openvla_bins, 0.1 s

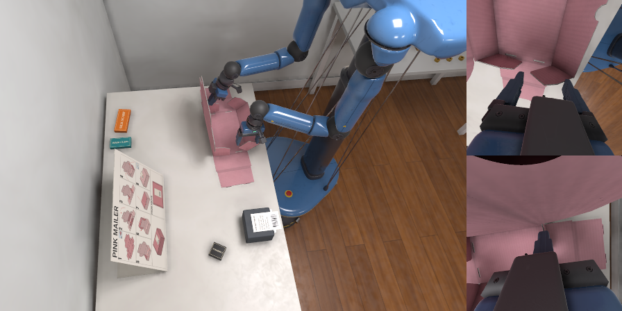R -111 -256 1651, -48 52 71, -23 -85 47, 0. L 64 -66 1541, -17 51 84, 96 -9 26, 80. Base. Camera 2180, 5 -50 -87

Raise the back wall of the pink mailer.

128 128 128 128 128 128 0 119 130 128 128 132 127 218 128 128 128
